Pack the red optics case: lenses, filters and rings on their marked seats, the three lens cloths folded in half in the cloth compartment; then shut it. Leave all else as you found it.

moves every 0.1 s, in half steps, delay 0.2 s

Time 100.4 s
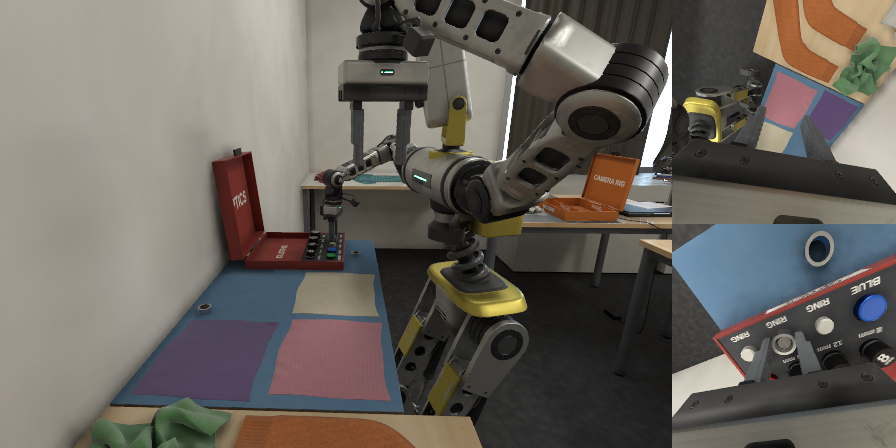C516 R496606568500600500479500402031e555528603 L515515380500600500401500485049e575494357

hold
R500502500500500500510
R500502500500500500509
hold
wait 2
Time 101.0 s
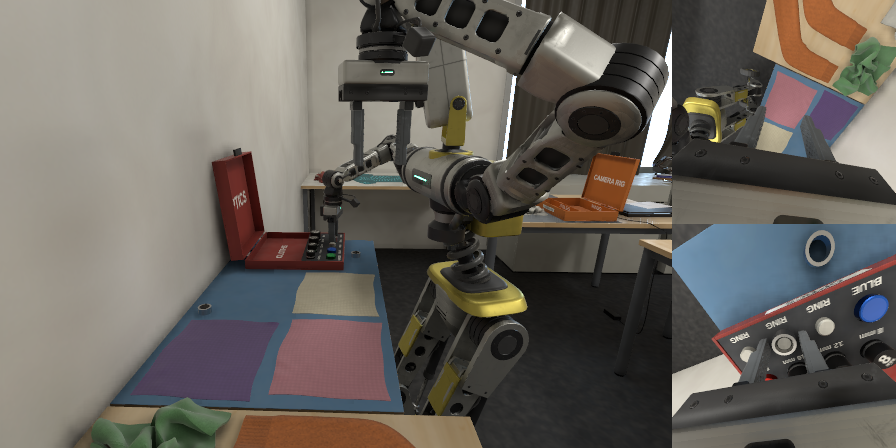C516 R496606568500600500479500402040e555528603 L516515380500600500401500485049e575494357

hold
R500490500
R500480500
R500462500
R500448500
R500454502
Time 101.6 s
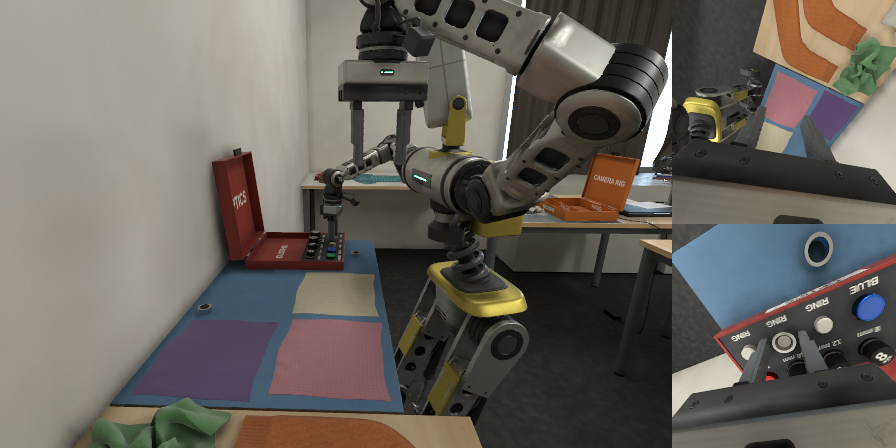C516 R496604568499600500479500402040e555527603 L515515380500600500401500485049e575494357

R500472502
R500488500
hold
hold
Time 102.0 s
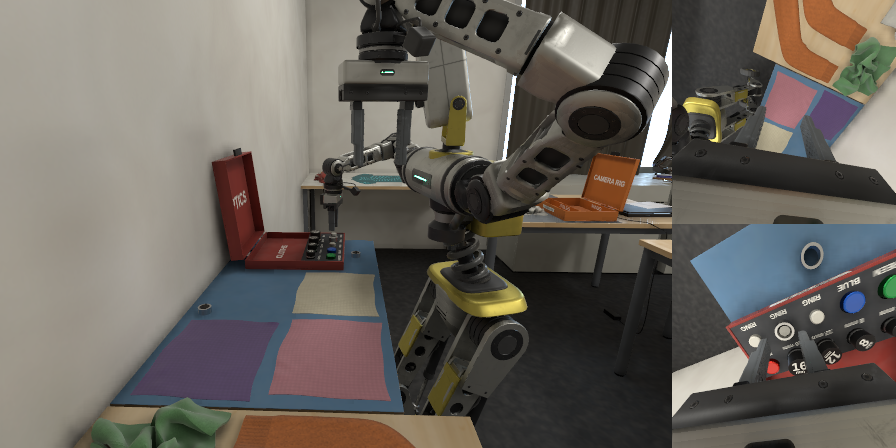C516 R496596568499600500479500402040e558526603 L516515380500600500401500485049e575494357

R497500491500500500508
R496500479500498500500
R491500458500494502500
R488498441502492502500
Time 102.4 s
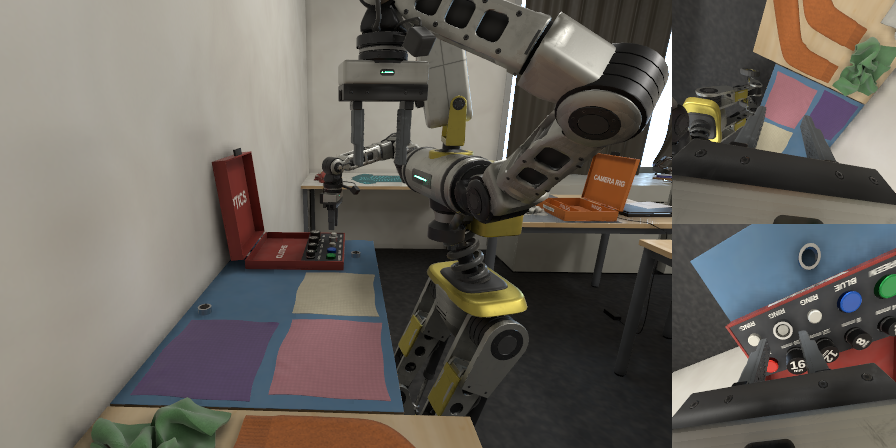C516 R496595567499600500480500402048e558527603 L516515380500600500401500485049e575494357

R485498426502490502500
R483498416499488504500
R481498411499488504500
R481496411499488504500
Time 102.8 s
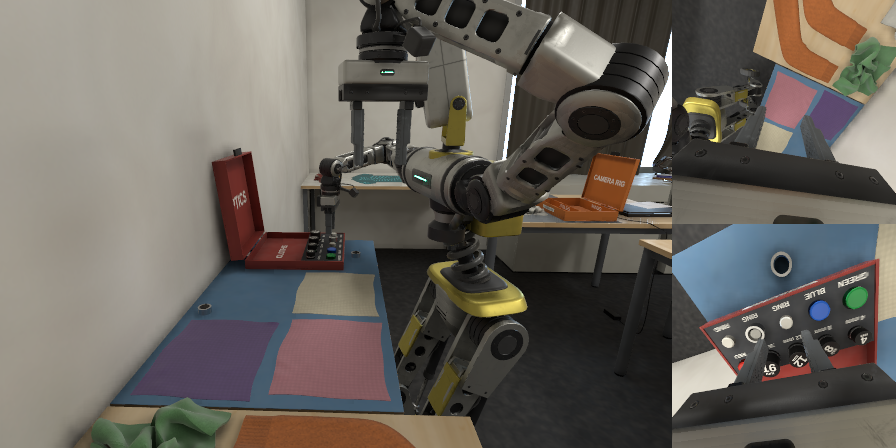C516 R493595553498600501486500401048e548531603 L516515380500600500401500485049e575494357

R479498413499488504500
R475498414501488504500
R464498418501490506500e409532451
R455500423498490510500
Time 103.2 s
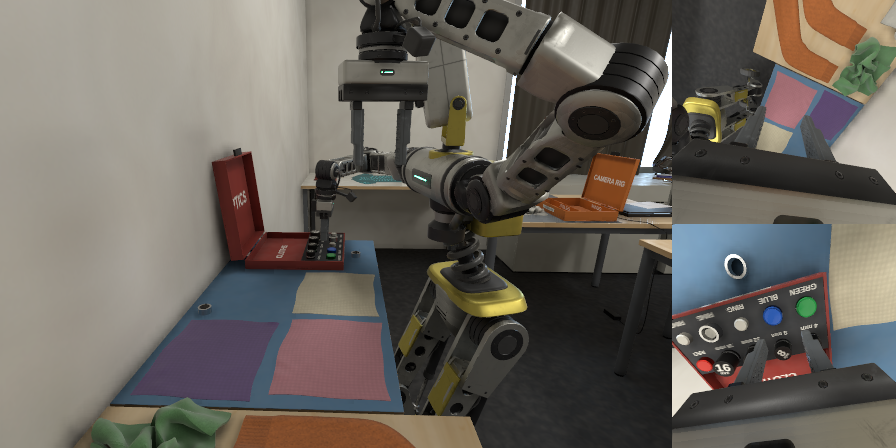C516 R489594535495600500495500400048e529540598 L516515380500600500401500485049e575494357

R450500426498490510500
R448500426498492510500
R446500425500492510500
R446500425500492510500
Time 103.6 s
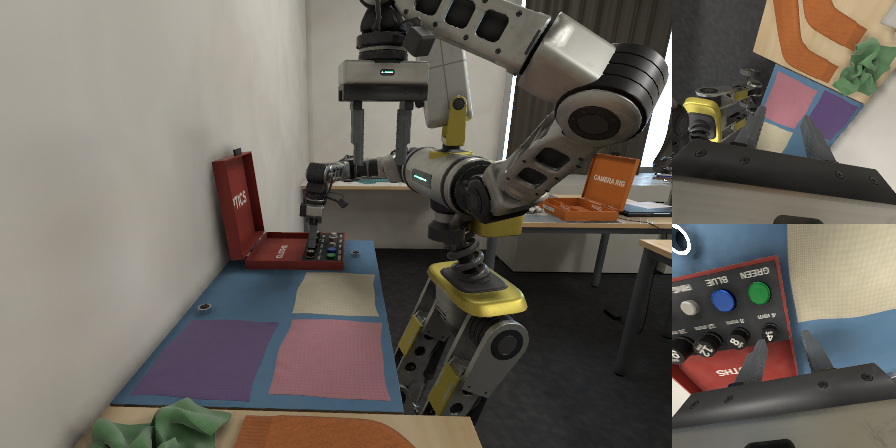C516 R479594518489599500502500400048e511546587 L516515380500600500401500485049e575494357

R446500427498492510500
R446500427498490510500
R444502429498492510500
R441504431498494510500
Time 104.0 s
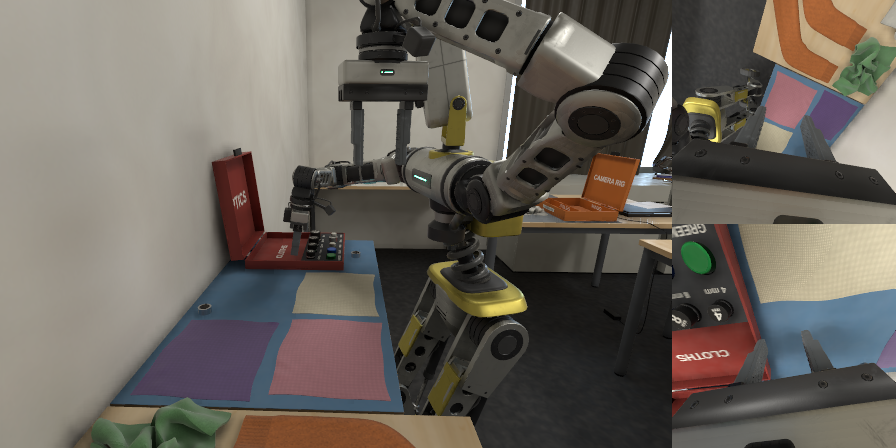C516 R467594502482598499508500400048e498550573 L515515380500600500401500485049e575494357

R439504432498494510500
R437506434498494510500
R436506436498494510500
R436506436498494510500
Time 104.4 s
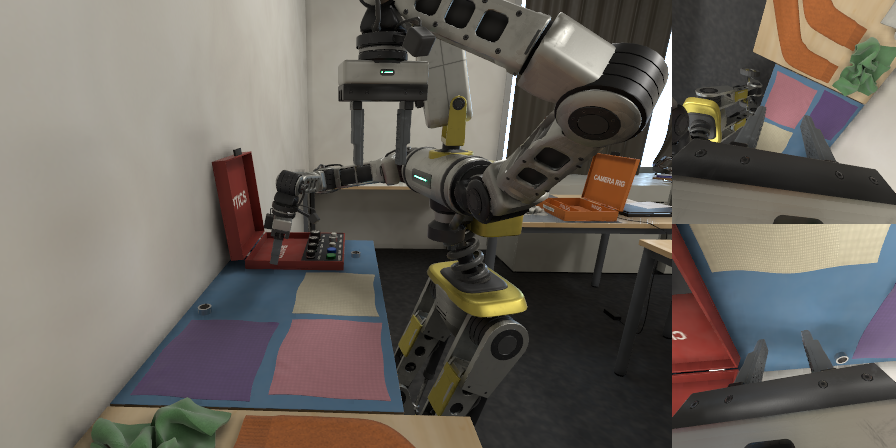C516 R454595487476597497513500401048e490551559 L515515380500600500401500485049e575494357

R437506434498494510500
R437508434497494508500
R434508435497494508500
R434506435498494510500
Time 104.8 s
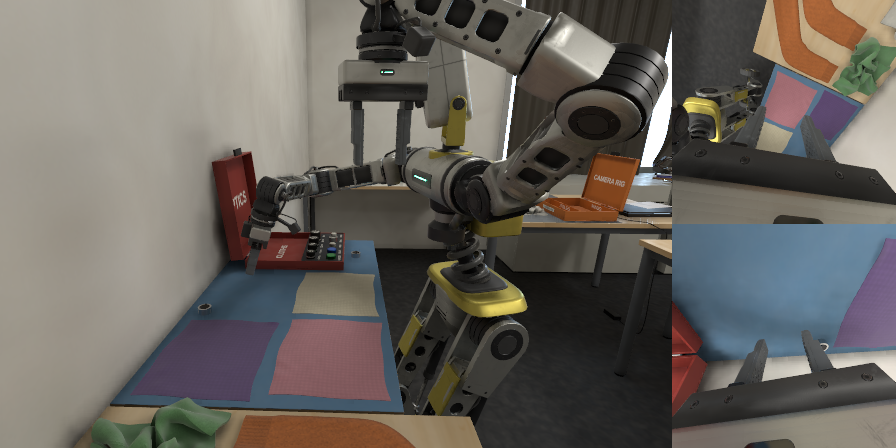C516 R441596473470595495517501401048e485551544 L516515380500600500401500485049e575494357

R436508436498494510500
R438512440499496508500
R445522454497496506500
R455530468
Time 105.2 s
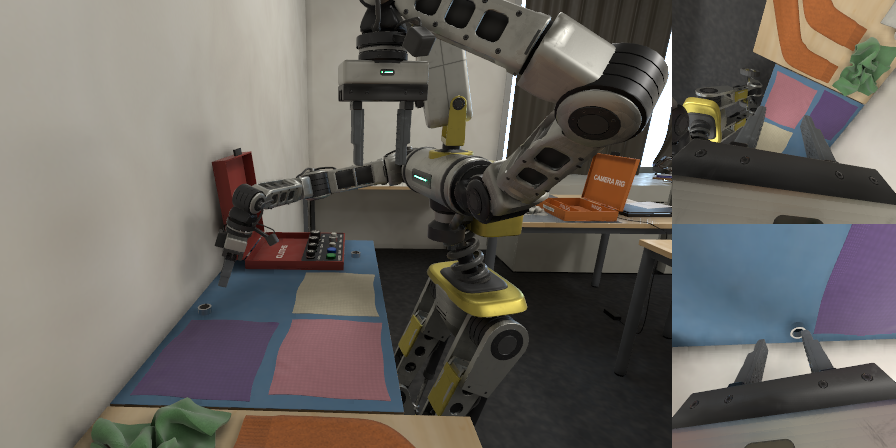C516 R427598460465594493521501402048e483549528 L516515380500600500401500485049e575494357

R469528482
R481520491500500502500
R490512498
hold
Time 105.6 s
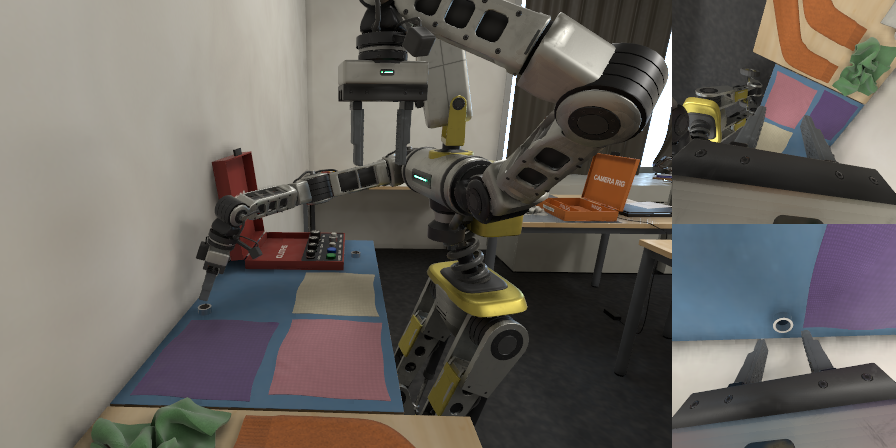C516 R419603454464593492523500403048e485549514 L515515380500600500401500485049e575494357

hold
hold
R500508500
R500516500
R500530500
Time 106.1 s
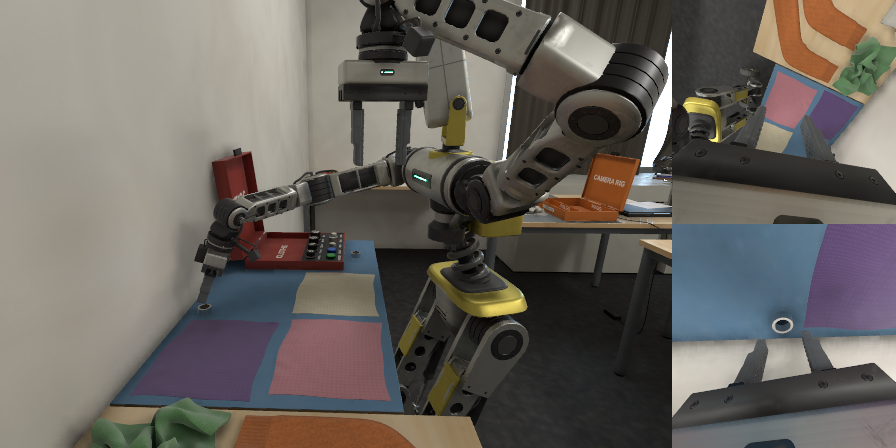C516 R418604453463593492523500403048e485550512 L516515380500600500401500485049e575494357

R500540500
R500534500
R500522500
hold
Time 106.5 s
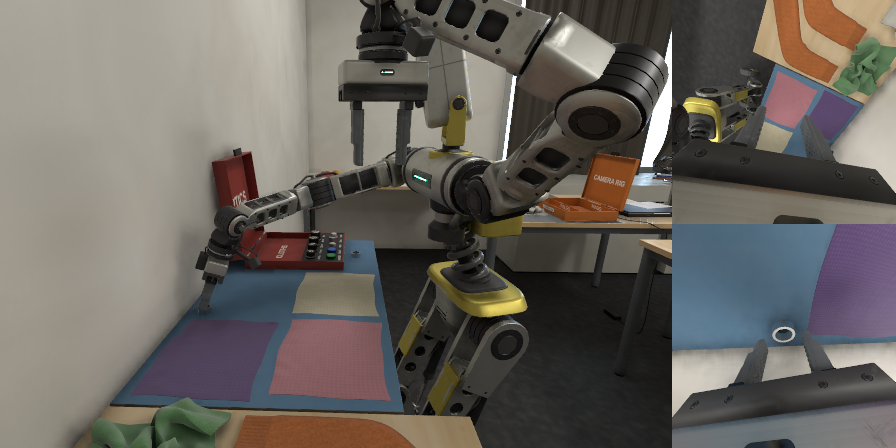C516 R418610454463593492522500403048e486552511 L516515380500600500401500485049e575494357

R500504500
R500500500
hold
R500500500500500500494
hold
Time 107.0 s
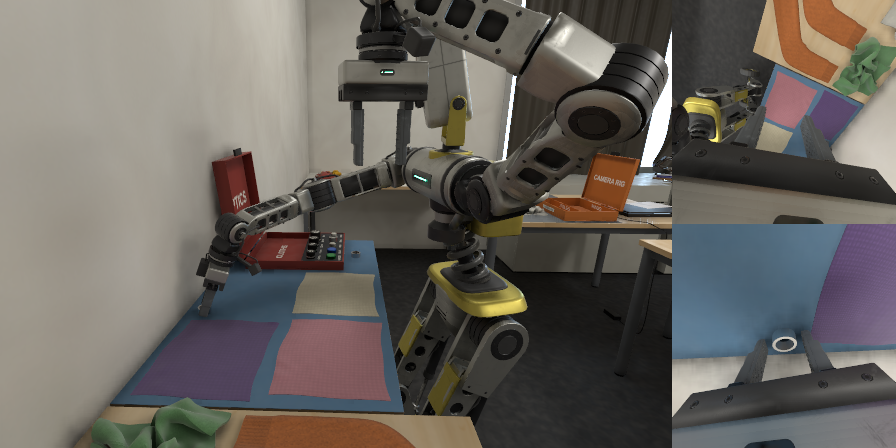C516 R418613453463593492523500403048e487554510 L515515380500600500401500485049e575494357

R500500500500500500494
hold
R500500500500500500494
hold
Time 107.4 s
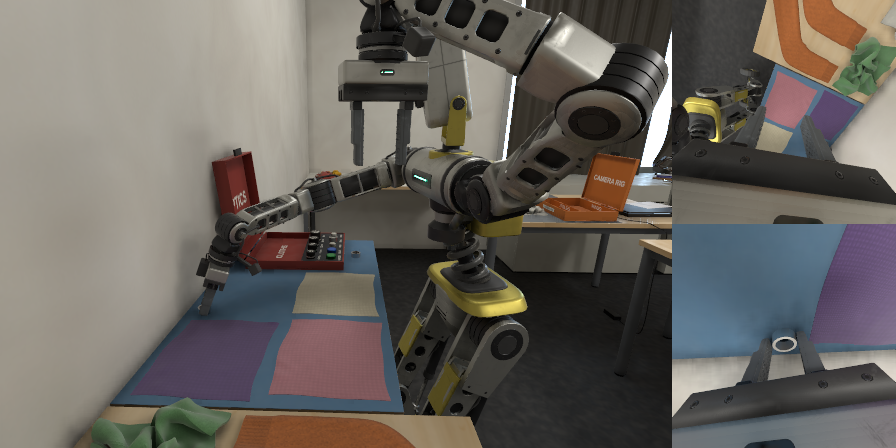C516 R418613453463593492523500403036e487554510 L515515380500600500401500485049e575494357

R500500500500500500494
hold
hold
hold
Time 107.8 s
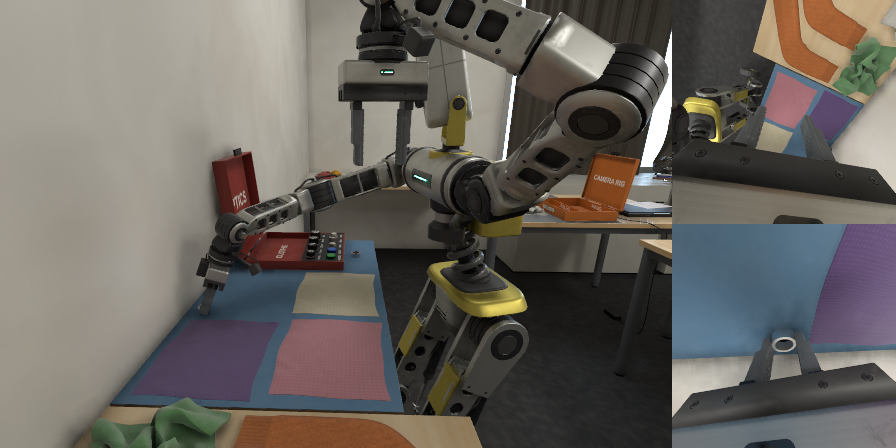C516 R418613453463593492523500403031e487554510 L515515380500600500401500485049e575494357

R500490500
R502476500
R504456501
R509444504
R525448521500502500500
R541462542500504500500
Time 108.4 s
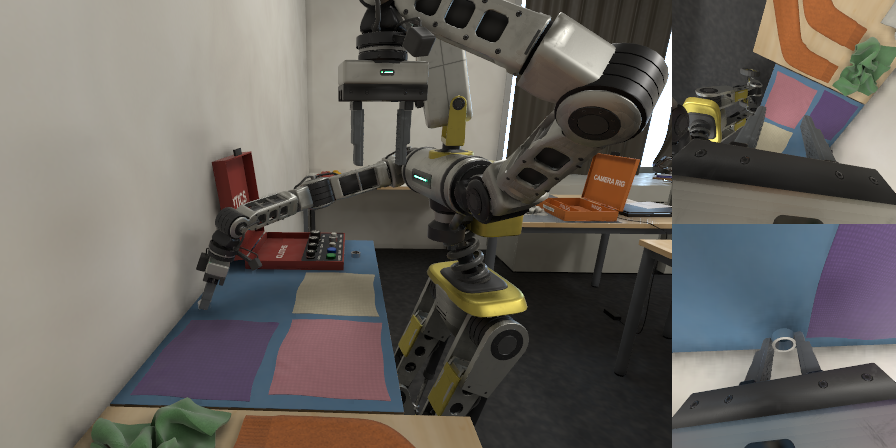C516 R418608454463593492523500403031e486552512 L515515380500600500401500485049e575494357

R552478560e493508594
R559488567500504498500
R560494572500506498500
R562494572500506498500
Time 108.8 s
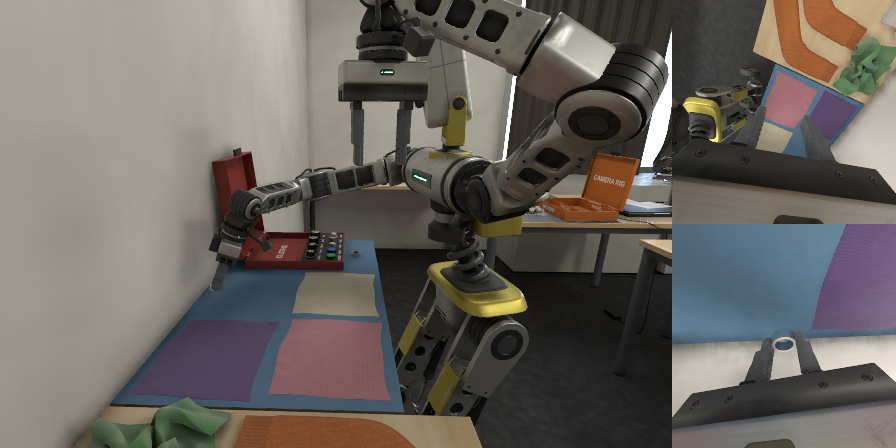C516 R426599461462592492521500402031e484550527 L515515380500600500401500485049e575494357

R562494572500506498500
R563492570500506498500
R563492570
R562492572500504498500
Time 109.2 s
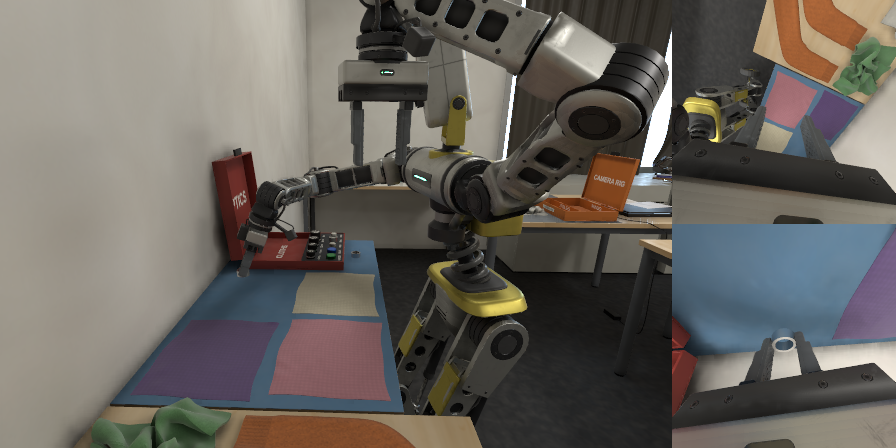C516 R439597476462592494517500401031e486551547 L515515380500600500401500485049e575494357

R560494572500506498500
R560494572500506498500
R558494571500506498500
R554494575500506498500
